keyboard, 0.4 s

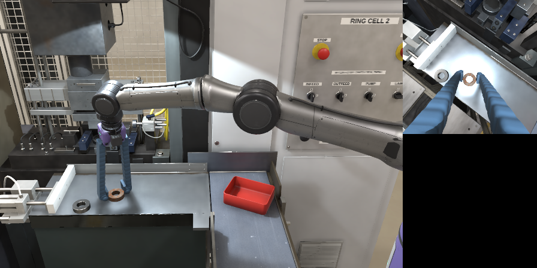R -321 805 1062, -13 97 21, 86 0 52, 57. Camera 833, 0 47 88, 100 0 0

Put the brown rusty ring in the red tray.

> d5 r19 x9
